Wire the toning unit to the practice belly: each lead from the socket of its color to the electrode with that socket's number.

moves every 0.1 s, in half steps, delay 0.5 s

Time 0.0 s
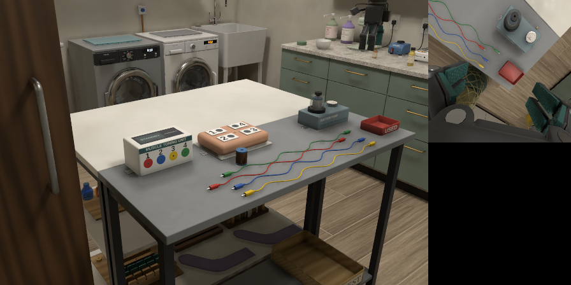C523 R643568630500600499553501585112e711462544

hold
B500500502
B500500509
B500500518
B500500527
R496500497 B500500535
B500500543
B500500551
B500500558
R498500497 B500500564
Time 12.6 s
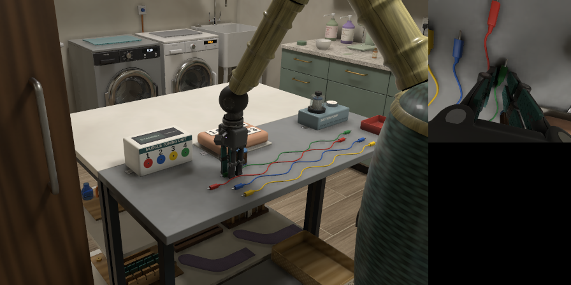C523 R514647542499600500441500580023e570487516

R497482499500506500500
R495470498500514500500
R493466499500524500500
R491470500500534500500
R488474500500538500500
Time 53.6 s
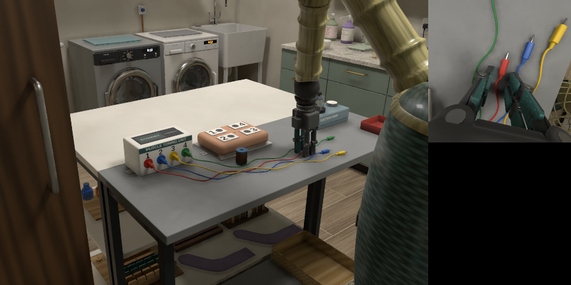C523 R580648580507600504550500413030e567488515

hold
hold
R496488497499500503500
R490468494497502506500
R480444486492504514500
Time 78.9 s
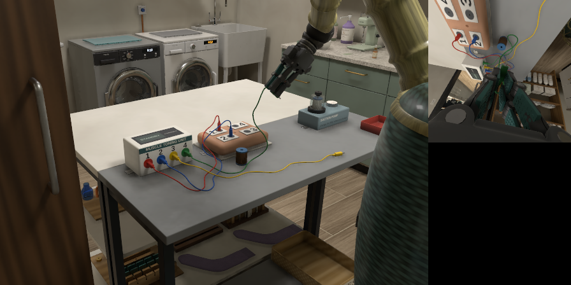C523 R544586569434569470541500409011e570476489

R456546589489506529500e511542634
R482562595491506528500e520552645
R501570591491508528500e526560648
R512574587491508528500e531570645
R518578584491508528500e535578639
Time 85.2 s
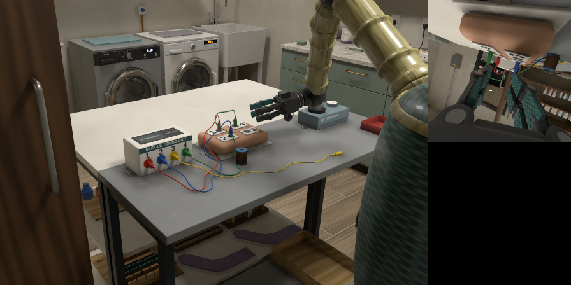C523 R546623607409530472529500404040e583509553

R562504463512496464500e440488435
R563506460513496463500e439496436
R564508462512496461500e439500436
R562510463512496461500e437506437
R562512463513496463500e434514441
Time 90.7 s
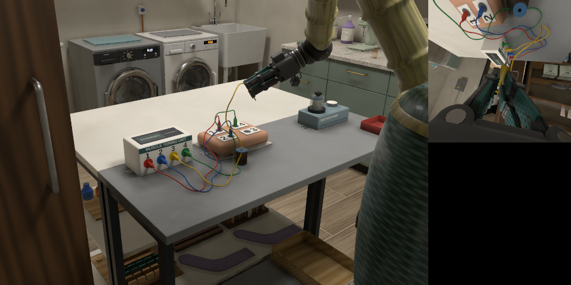C523 R526586567412547495505500400011e563480483

R537586553504520528500e522574637
R531582542502520524500e519574615
R521564525503516517500e510562584
R510546510503510510500e503544551
R503524501502506503500e499522523
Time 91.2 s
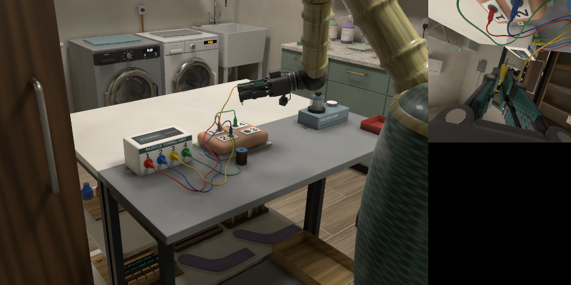C523 R527601588402517510490500400011e568493523

hold
hold
hold
hold
hold
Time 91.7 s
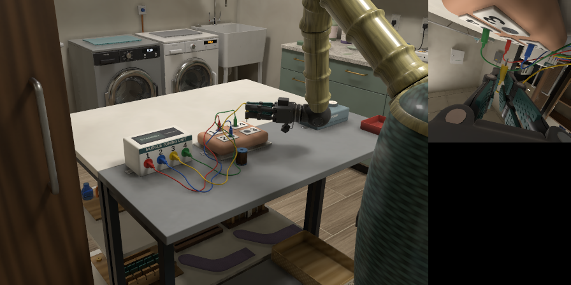C523 R533619596403500523477500403011e570507543

R502512503
R502524508
R503530510
R502530508e493528520
R502526503e491526517
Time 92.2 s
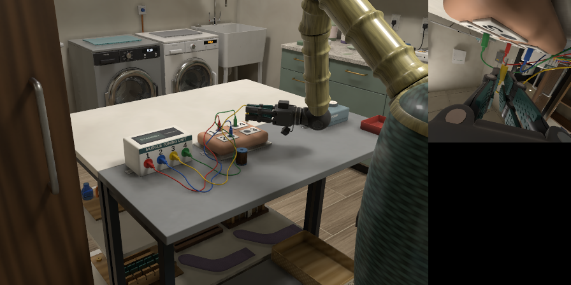C523 R533619596403500524476500403011e570507543

R500524500
R502522499e508516518
R501526497e520514523
R501526497e526512526
R499526498e523512524
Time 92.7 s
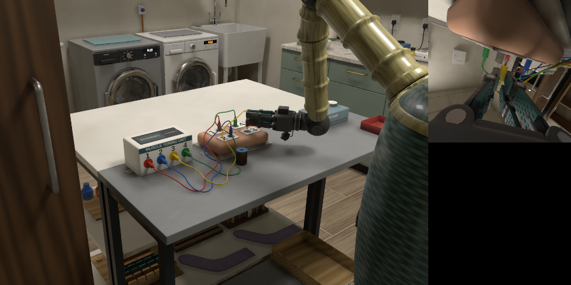C523 R533626598403500524476500403011e569513548

R499522498e513508515
hold
R499518498
hold
R499514498
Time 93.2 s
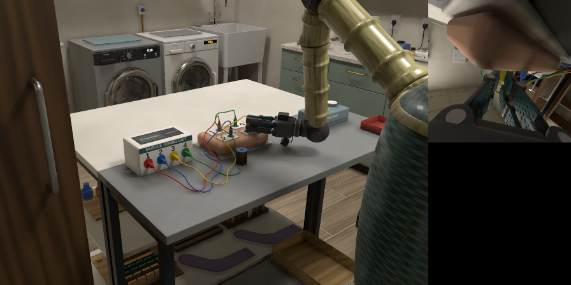C523 R534630598403497524476501403011e575516554

R499506498
R499496498
R499494498
R501494497
hold
hold
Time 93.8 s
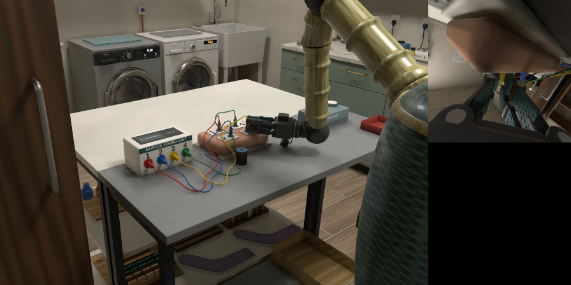C523 R534630598403497524476501403011e576516555

R501498497
hold
hold
hold
R499498498
hold
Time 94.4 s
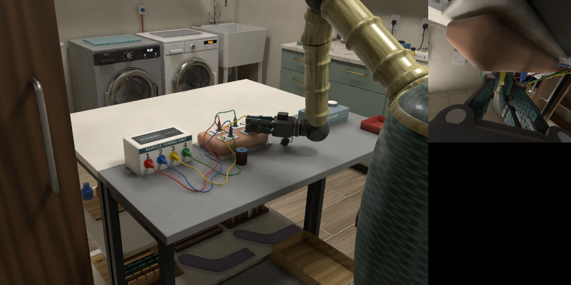C523 R533630598403500524476500403011e576515554

hold
hold
R502498499500500500513
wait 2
R499500498
R503496498
R526480492
R548460487e524466486
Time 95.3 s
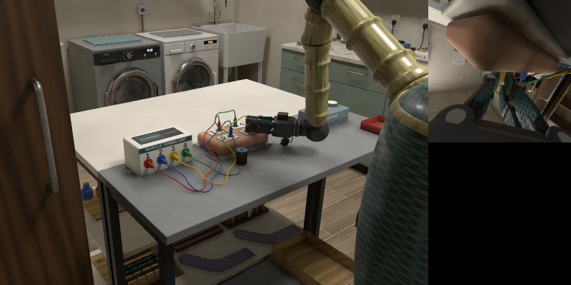C523 R534630598403500524476500403024e576515554

R562444484e528454477
R564434483500500500536e533446470
R564428483e537442463
R560428485e543442462
R549438489e560444473
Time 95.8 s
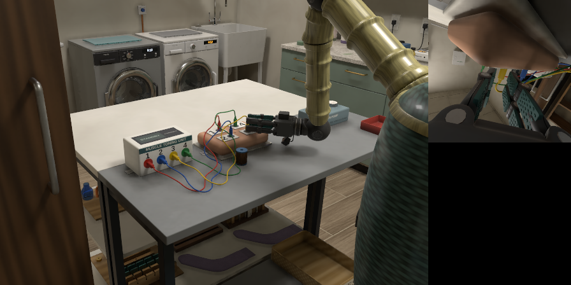C523 R537628598403500524476500403024e579511552

R535454492e572454485
R519476496e549474493
hold
hold
hold
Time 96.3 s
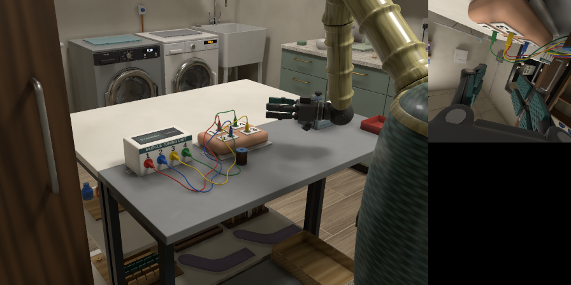C523 R554609593403500524476500403060e590495543

R502498499
hold
R502498499
R502498499
hold
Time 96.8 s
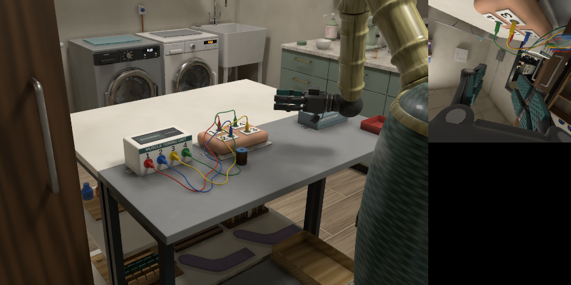C523 R557606592403500524476500403060e596492542

hold
hold
hold
hold
hold
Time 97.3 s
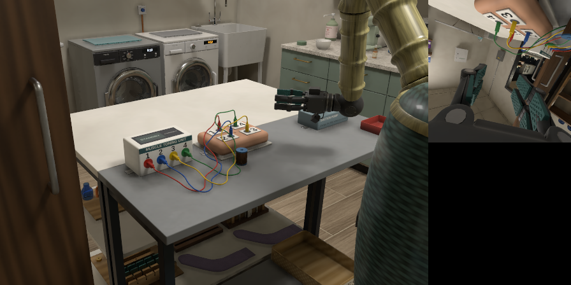C523 R557606592403500524476500403060e597492542

hold
hold
hold
hold
hold
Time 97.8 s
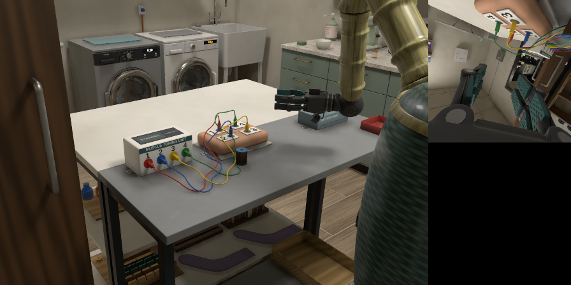C523 R557606592403500524476500403060e597492542

hold
hold
hold
hold
hold
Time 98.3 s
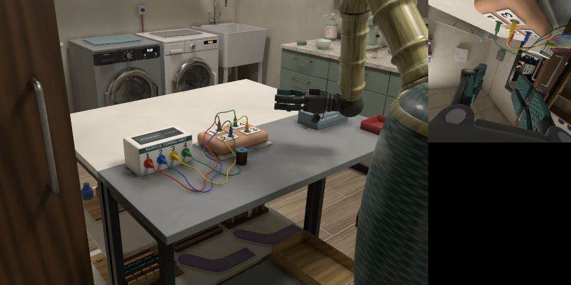C523 R557606592403500524476500403060e597492542

done
